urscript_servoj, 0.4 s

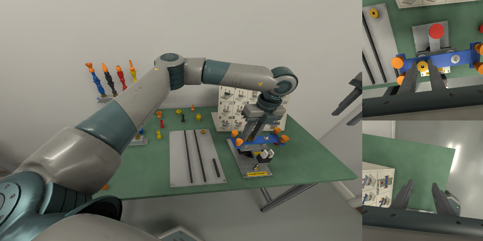R joints 99 33 -84 48 88 -103 -106, 773 -395 241, 0 0 -100, -86 -51 0, 50. L joints 97 7 -92 89 -83 89 112, 582 -74 153, 0 0 -100, 50 -87 0, 27. Torso joints 697. Base. Head 26 42. Camera 133 35 578, 66 33 -67, 44 -90 0
servoj([1.7325, 0.5784, -1.4622, 0.8348, 1.5365, -1.8018, -1.8471]) # right
rq_move(154) # right
servoj([1.7014, 0.1145, -1.6069, 1.5458, -1.4452, 1.5509, 1.9523]) # left
rq_move(201) # left
set_torso([0.697])
set_base([0.000, 0.000, 0.0000])
set_head([0.4529, 0.7328])

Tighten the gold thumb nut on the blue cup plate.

servoj([1.6723, 0.1127, -1.5672, 1.5434, -1.4743, 1.5882, 0.9142]) # left
rq_move(210) # left
set_base([0.000, 0.000, -0.0004])
